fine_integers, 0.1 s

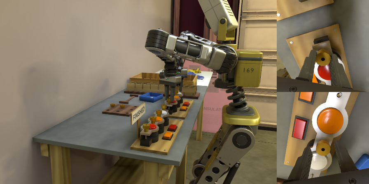R 294 -108 103, 0 0 -100, 87 48 0, 42. L 298 81 94, 0 1 -100, 86 -51 0, 25. Base. Camera 65 1339 417, 30 -93 -22, -95 -31 0
29444,-10835,10340,15937,27035,49,4235,29814,8126,9413,-27275,-15501,-50,2537,0,0,0

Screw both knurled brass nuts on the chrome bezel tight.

29473,-10817,9541,15962,27046,76,4235,29813,8127,9121,-27288,-15494,-20,2177,-4,-1,-1
